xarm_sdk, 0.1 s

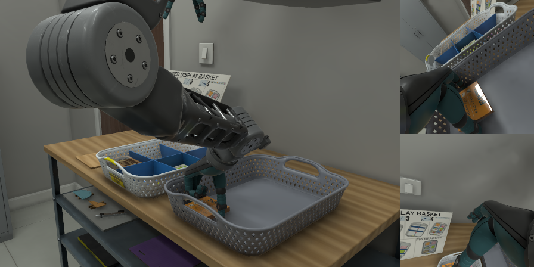R 543 -148 463, 9 2 -100, -54 -84 -7, 96, tips 15 -12 123, 21 106 124, 4 106 125, -13 107 122. L 138 112 17, 0 1 -100, -100 -1 0, 55, tips 15 1 125, 15 -94 126, 6 -44 74, -10 -40 66. Base. Camera -386 589 367, 73 -64 -25, -66 -75 0
right.set_servo_cartesian([542.5, -147.7, 462.8, -176.2, -3.8, -33.3])
right.set_gripper_position(850)
right.move_thumb(14.9, -12.0, 123.1)
right.move_index(21.1, 105.6, 124.2)
right.move_middle(3.9, 106.3, 125.3)
right.move_ring(-12.5, 106.7, 121.6)
left.set_servo_cartesian([138.3, 112.3, 17.1, 180.0, 0.4, -89.4])
left.set_gripper_position(487)
left.move_thumb(14.7, 1.1, 124.8)
left.move_index(14.8, -94.3, 125.5)
left.move_middle(6.3, -43.7, 74.4)
left.move_ring(-10.1, -40.2, 65.9)
base.move(0.0, 0.0, 0.0)

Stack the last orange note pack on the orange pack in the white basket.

right.set_servo_cartesian([542.5, -147.7, 462.9, -176.2, -3.8, -33.3])
left.set_servo_cartesian([138.1, 112.3, 16.9, 180.0, 0.4, -89.4])
left.set_gripper_position(424)
left.move_thumb(15.2, -7.0, 125.3)
left.move_index(15.3, -88.8, 126.6)
left.move_middle(6.3, -43.6, 72.9)
left.move_ring(-10.1, -40.2, 64.4)
base.move(0.2, 0.0, 0.0)
